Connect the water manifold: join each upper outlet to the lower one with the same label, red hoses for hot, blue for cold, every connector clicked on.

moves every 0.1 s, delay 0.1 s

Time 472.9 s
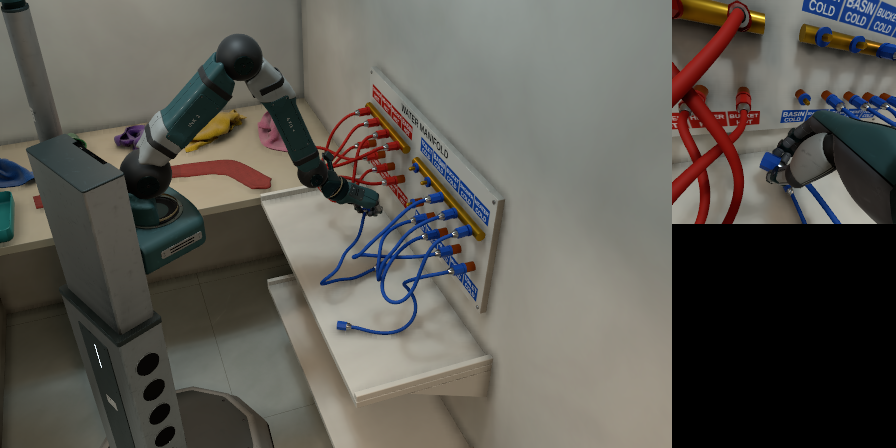C536 R523767639513586549596502472015t514527626i522558626m507556625e449646605

R505436507504508512500
R505436509504509515500
R504436510503510517500
R503436510503510517500
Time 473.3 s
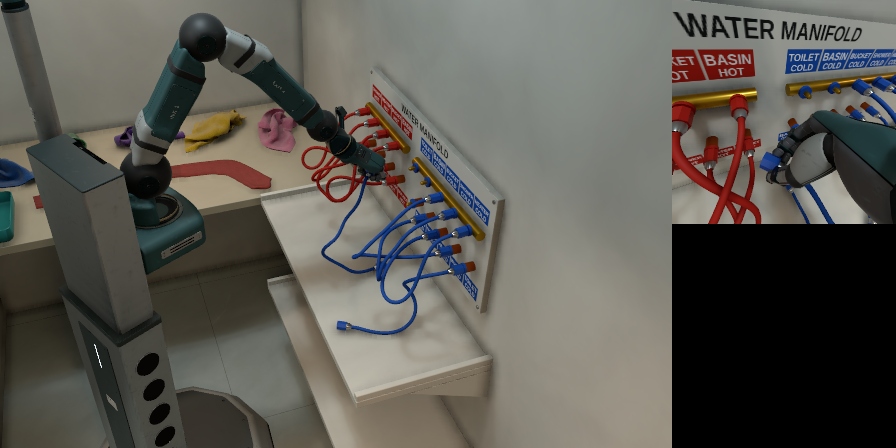C536 R525740642505584554590520461015t514527626i522558626m507556625e432634600

R503437510503511514500
R503437510504511510500
R502438510506511505500
R500437511507511502500
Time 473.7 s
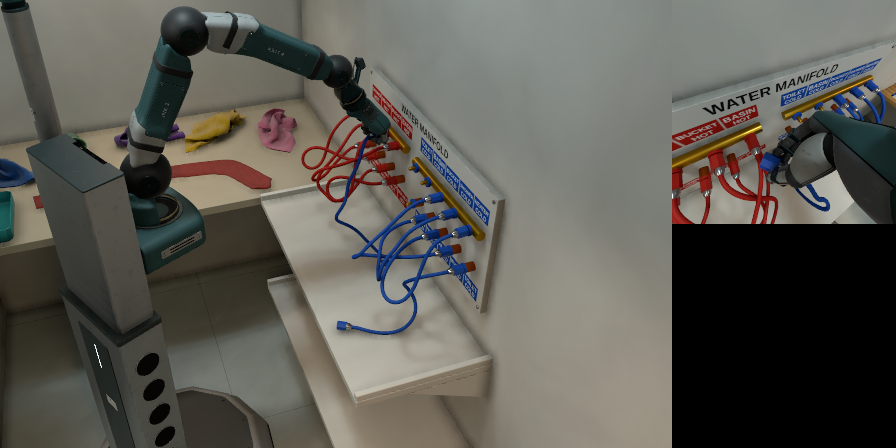C536 R526713646497581558577539450015t513527626i522558626m507556625e425631599

R495442514508513503500
R489453517509515505500
R481490516509516508500
R478528511507516510500
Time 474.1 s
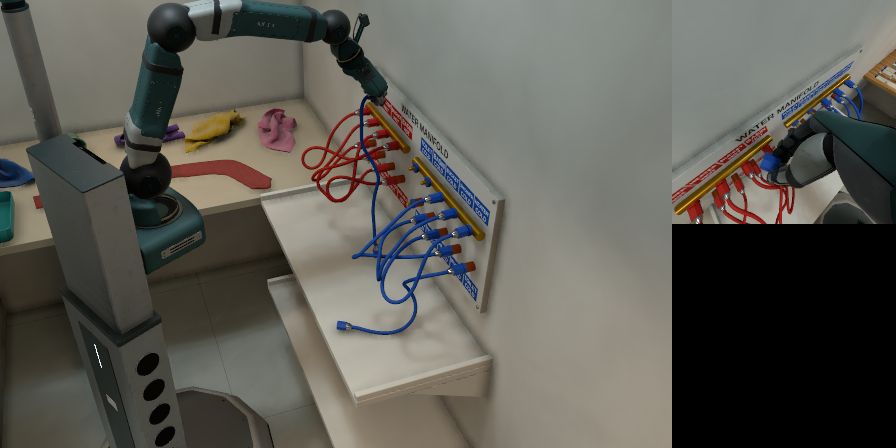C536 R525689651506574567564549441015t513527626i522558626m508556625e419628598

R490549495504514508500
R505555479502511505500
R513555469500509502500
R514554466500508501500
